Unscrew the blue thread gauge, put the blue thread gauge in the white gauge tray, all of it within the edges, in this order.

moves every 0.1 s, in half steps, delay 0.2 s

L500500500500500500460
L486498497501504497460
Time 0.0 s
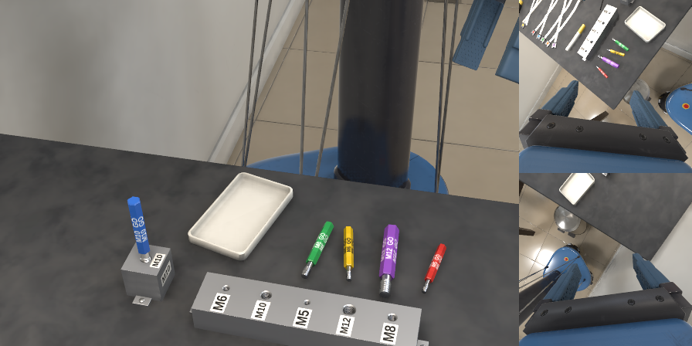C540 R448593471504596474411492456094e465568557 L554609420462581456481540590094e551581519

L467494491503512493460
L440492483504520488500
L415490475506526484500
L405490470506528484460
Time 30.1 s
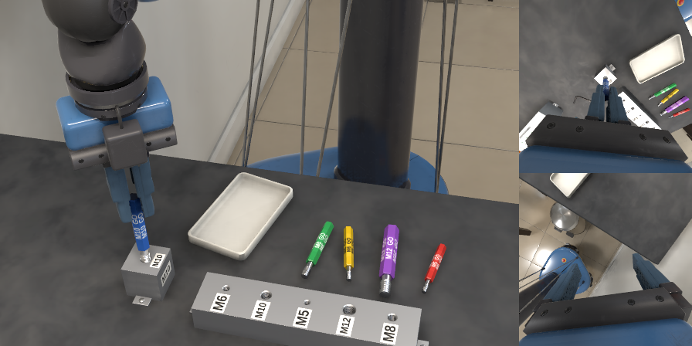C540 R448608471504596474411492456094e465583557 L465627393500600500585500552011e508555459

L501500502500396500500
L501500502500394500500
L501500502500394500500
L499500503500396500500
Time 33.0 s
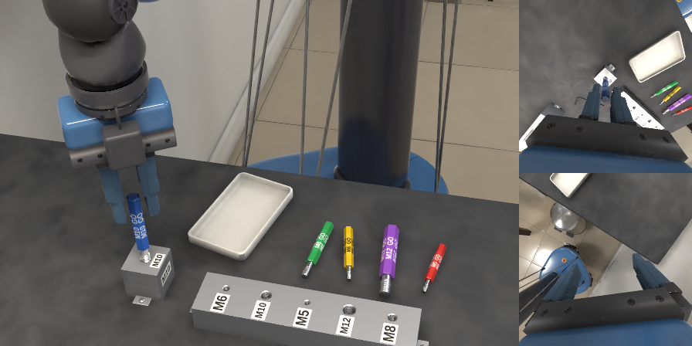C540 R448608471504596474411492456094e465583557 L465628393500600500599500510022e508555459

L501500502500604500500
L501500502500602500500
L500498500500602500500
L500500500500604500500
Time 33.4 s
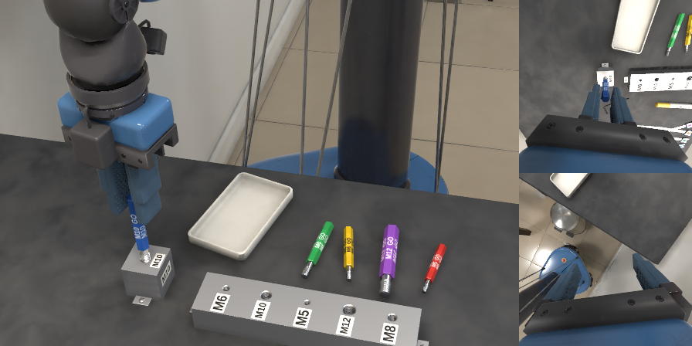C540 R448608471504596474411492456094e465583557 L465628393500600500577500437022e508556459

L500500500500604500500
L500498500500604500500
L500498500500598500478
L501500502500572500500
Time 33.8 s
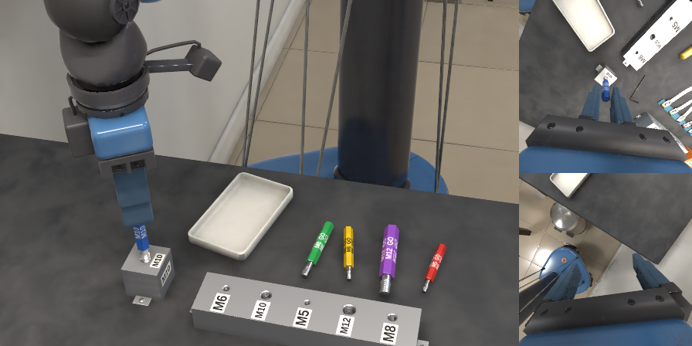C540 R448608471504596474411492456094e465583557 L465628393500600500509500400022e508556459

L501500502500542500500
L500498500500518500500
hold
hold
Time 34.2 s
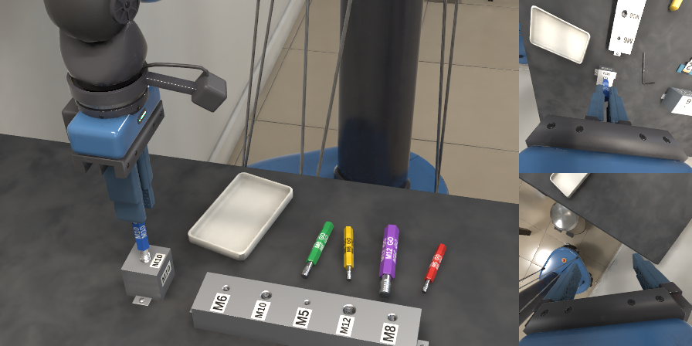C540 R448608471504596474411492456094e465583557 L465628393500600500472500404011e508556459

L499498503500500500500
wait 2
L501498502500458500500
L501498502500416500500
L501498502500402500500
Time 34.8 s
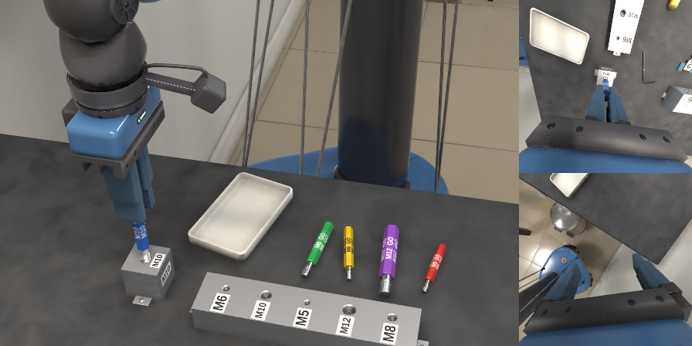C540 R448608471504596474411492456094e465583557 L465628393500600500476500403011e509556459

L499498503500402500500
L498498501500400500500
L500498500500400500500
L500498500500400500500
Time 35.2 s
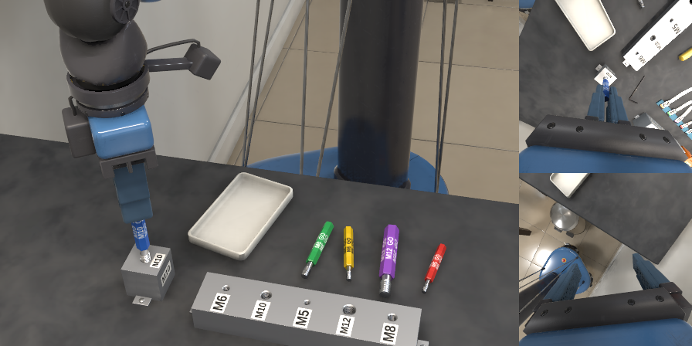C540 R448608471504596474411492456094e465583557 L465628393500600500540500408011e509556459

L500498500500400500500
L500498500500400500500
L501498502500402500500
L501498502500402500500
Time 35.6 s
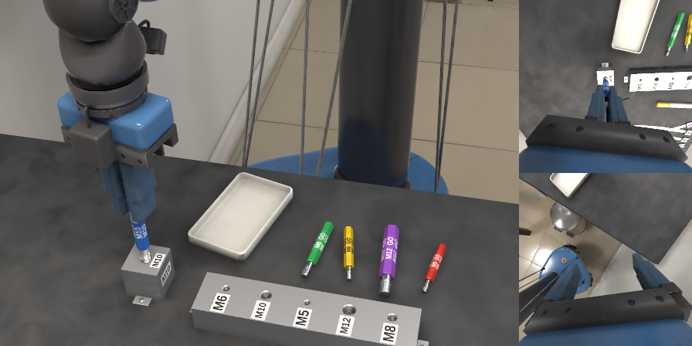C540 R448608471504596474411492456094e465583557 L465628393500600500592500461011e508556459

L500498500500400500500
L500498500500400500500
L500498500500400500500
L500498500500400500500
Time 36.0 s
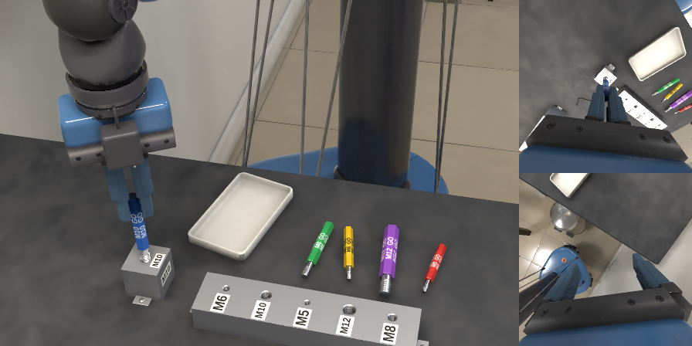C540 R448608471504596474411492456094e465583557 L465628393500600500590500544011e508556459

L501498502500400500500
L501498502500402500500
L501498502500402500500
L501498502500400500500
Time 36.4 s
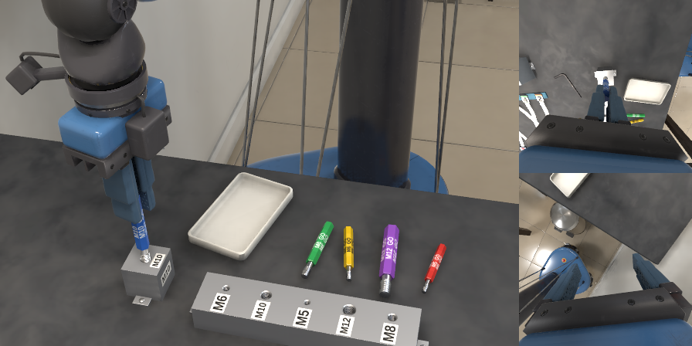C540 R448608471504596474411492456094e465583557 L465627393500600500543500590011e508556459

L501498502500400500500
L501498502500400500500
L501498502500408500500
L501498502500444500500
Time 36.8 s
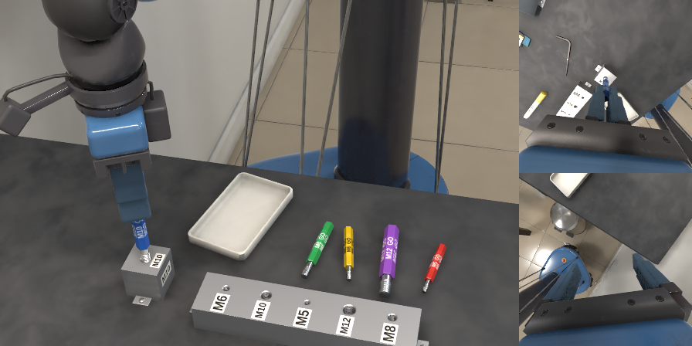C540 R448608471504596474411492456094e465583557 L465627393500600500460500592011e508556459

L501498502500480500500
hold
hold
L501498502500502500511
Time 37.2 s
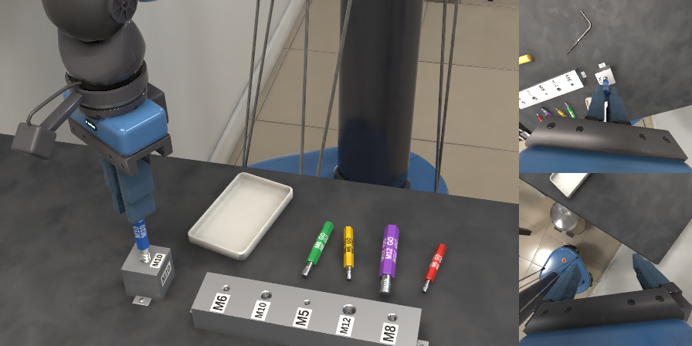C540 R448608471504596474411492456094e465583557 L465627393500600500431500572011e508556459

L501498502500504500500
L501498502500514500500
L501498502500528500500
L500500500500558500500
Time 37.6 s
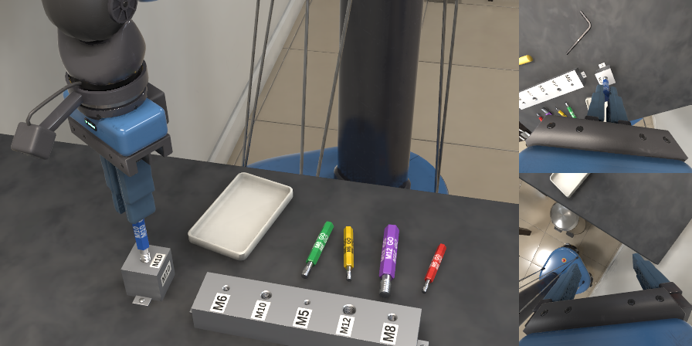C540 R448608471504596474411492456094e465583557 L465627393500600500435500576022e508556459

L500500500500588500500
L500498500500602500500
L500500500500604500500
L500500500500604500500
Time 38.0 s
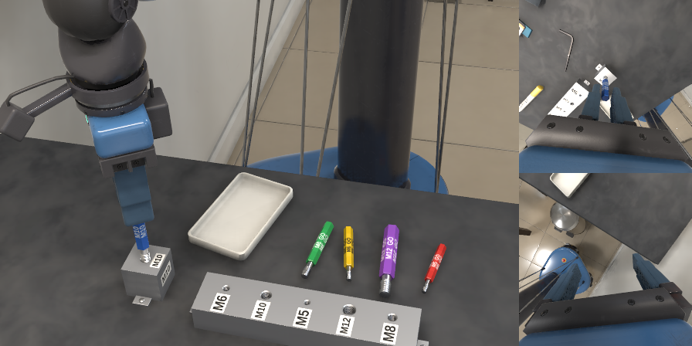C540 R448608471504596474411492456094e465583557 L465627393500600500478500598022e508555459

L500498500500604500500
L500498500500604500500
L500498500500602500500
L501500502500602500500
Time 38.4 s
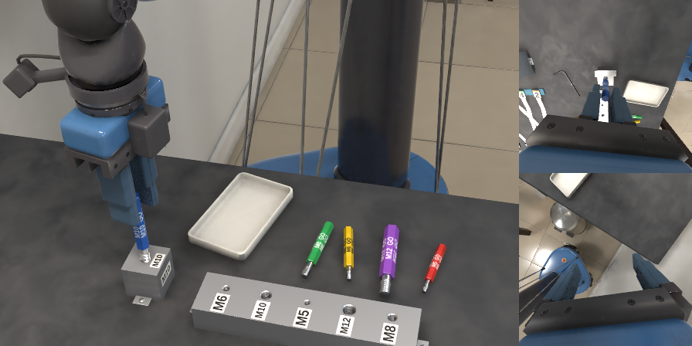C540 R448608471504596474411492456094e465583557 L465627393500600500554500584022e508555459

L501500502500604500500
L500500500500604500500
L500498500500604500500
L500498500500604500500
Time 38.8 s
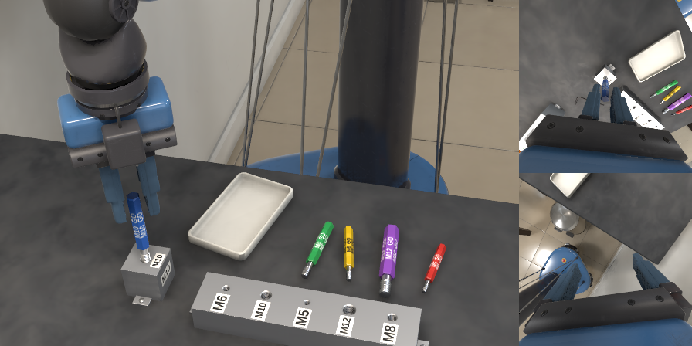C540 R448608471504596474411492456094e465583557 L465627393500600500598500520022e508556459

L501500502502602499500
L500500500500602500500
L500498500500604500500
L501498502500604500500
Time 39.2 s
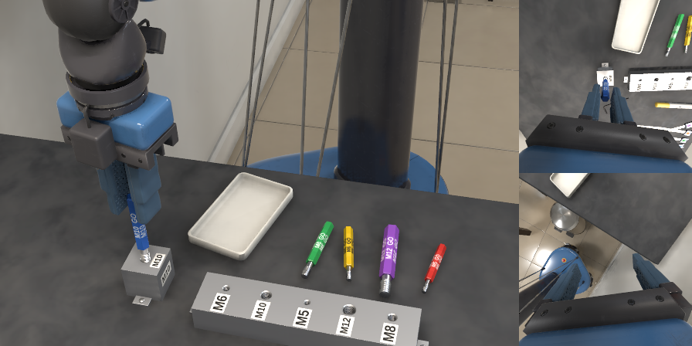C540 R448608471504596474411492456094e465583557 L465627393500600500578500437022e508556459

L500498500500604500500
L500500500500602500500
L500500500500598500478
L501500502500572500500
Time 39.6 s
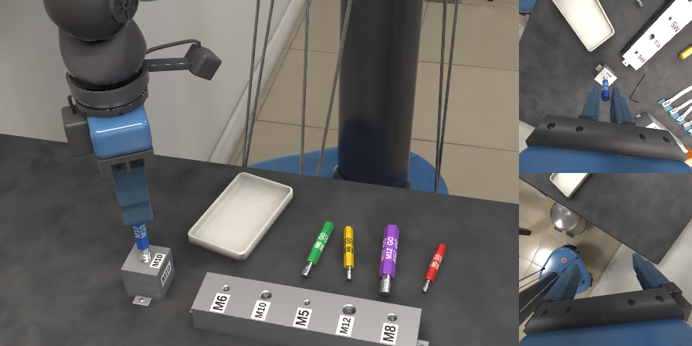C540 R448608471504596474411492456094e465583557 L465627392500600500509500400022e508555459

L500498500500542500500
L500500500500520500500
hold
hold
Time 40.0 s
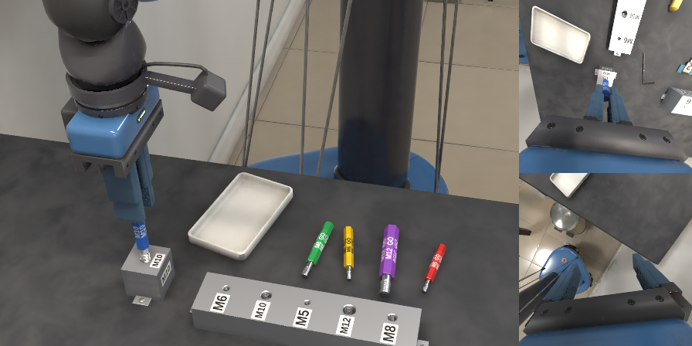C540 R448608471504596474411492456094e465583557 L465627393500600500472500404011e508555458

hold
hold
L500500500500456500500
L500500500500414500500
L500500500500402500500
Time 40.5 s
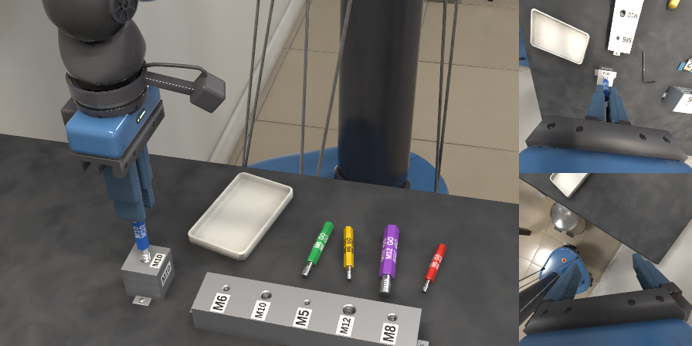C540 R448608471504596474411492456094e465583557 L465627393500600500476500403011e508555458

L500500500500402500500
L500500500500402500500
L500498500500400500500
L500498500500400500500
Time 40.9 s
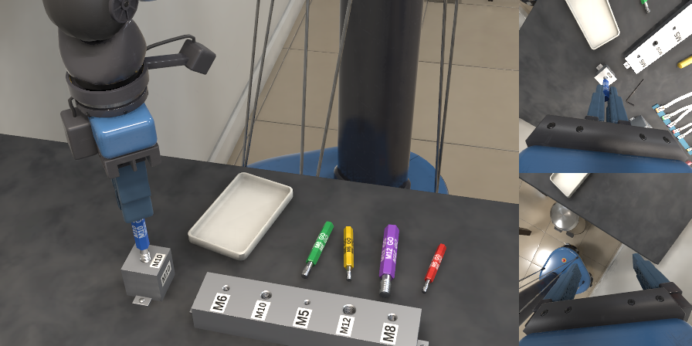C540 R448608471504596474411492456094e465583557 L465627393500600500556500417011e508555459

L500498500500400500500
L500498500500400500500
L500498500500402500500
L500500500500402500500
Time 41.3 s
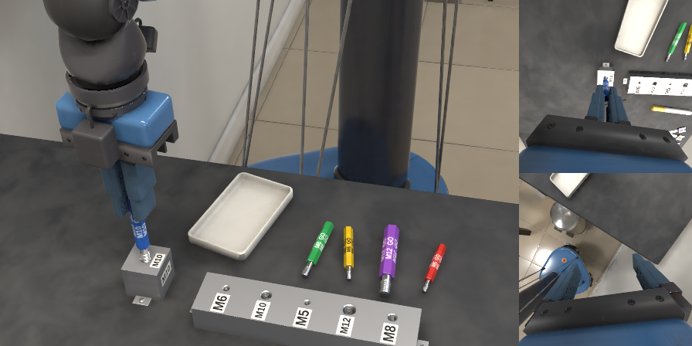C540 R448608471504596474411492456094e465583557 L465627393500600500595500470011e508556459

L500500500500400500500
L500500500500400500500
L500500500500400500500
L500500500500400500500
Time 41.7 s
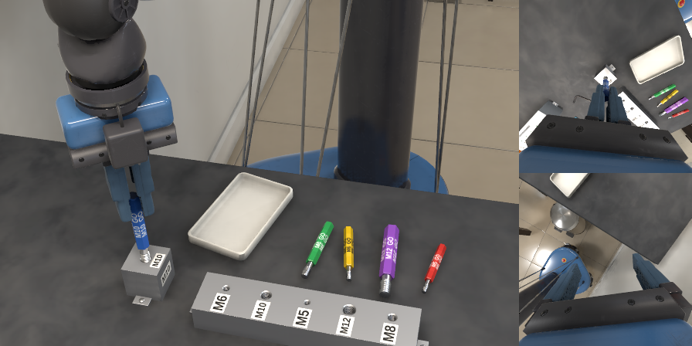C540 R448608471504596474411492456094e465583557 L465627393500600500585500553011e508555459

L501500502500402500500
L501500502500402500500
L500500500500400500500
L500500500500400500500
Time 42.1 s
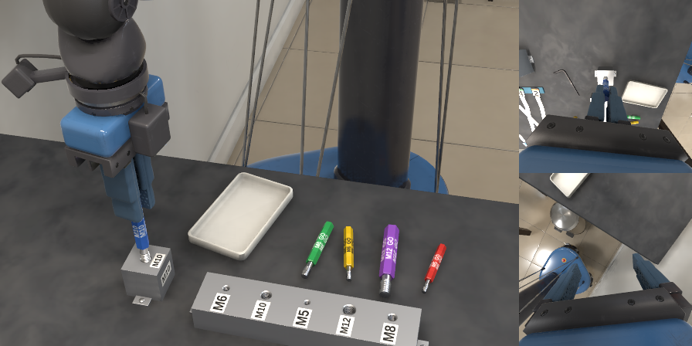C540 R448608471504596474411492456094e465583557 L465627393500600500526500597011e508556459

L501500502500400500500
L501500502500400500500
L500500500500408500500
L501500502500444500500
